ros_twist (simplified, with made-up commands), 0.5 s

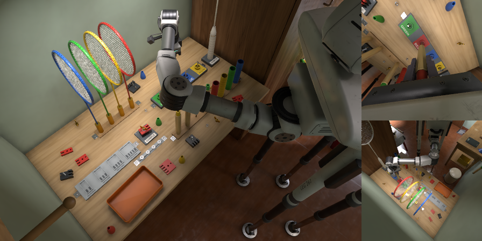R 611 -426 220, -1 0 -100, 40 -92 -1, 23. Base. Camera 574 429 1092, 0 -52 -85, -100 0 0

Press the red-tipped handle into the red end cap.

twist: {linear: {x: 0.001, y: -0.002, z: -0.015}, angular: {x: 0.00, y: 0.00, z: 0.00}}
gripper: {position: 0.012}
cmd_vel: {linear: {x: 0.000, y: 0.000}, angular: {z: 0.000}}
